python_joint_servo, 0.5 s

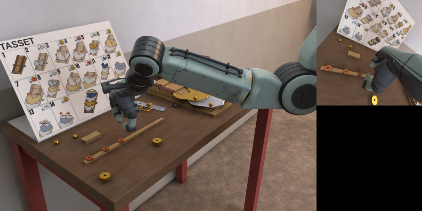R joints -48 20 89 -31 -88 54, 549 370 851, 0 -1 -100, 98 -20 0, 14, tips 22 32 129, 23 80 130, 8 52 89, -13 49 79. Torso joints 660. Base. Camera -92 782 1277, 69 -58 -43, -65 -76 -1
arm.servo_j([-0.831, 0.352, 1.547, -0.549, -1.542, 0.950])
arm.gripper.move(0.014)
arm.move_thumb(0.022, 0.032, 0.129)
arm.move_index(0.023, 0.080, 0.130)
arm.move_middle(0.008, 0.052, 0.089)
arm.move_ring(-0.013, 0.049, 0.079)
torso.move(0.660)
base.move(0.000, 0.000, 0.000)

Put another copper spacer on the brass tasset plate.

arm.servo_j([-0.838, 0.354, 1.520, -0.543, -1.517, 0.968])
arm.gripper.move(0.015)
